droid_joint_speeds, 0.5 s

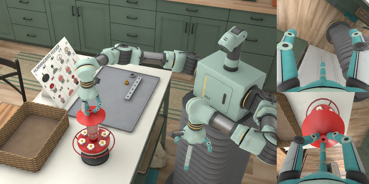R joints 104 39 -89 62 -131 130 71, 600 -341 318, 1 2 -100, 8 100 2, 21, tips 0 -18 146, 17 10 146, -15 9 146. L joints 109 36 -86 112 -112 121 -54, 429 142 324, 0 0 -100, 0 -100 0, 142, tips 0 82 147, 71 -41 147, -71 -41 147. Torso joints 387. Base. Camera 1185 679 1362, -51 -59 -63, -76 65 1

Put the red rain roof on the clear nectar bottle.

[-0.09, 0.03, 0.04, 0.07, 0.00, -0.07, 0.08, 0.96, 0.000, 0.000, 0.000, 0.000, 0.000, 0.000, 0.000, 0.000, 0.000, 0.00, 0.00, 0.00, 0.00, 0.00, 0.00, 0.00, 0.00, 0.000, 0.000, 0.000, 0.000, 0.000, 0.000, 0.000, 0.000, 0.000, 0.000, 0.000, 0.000, 0.000]
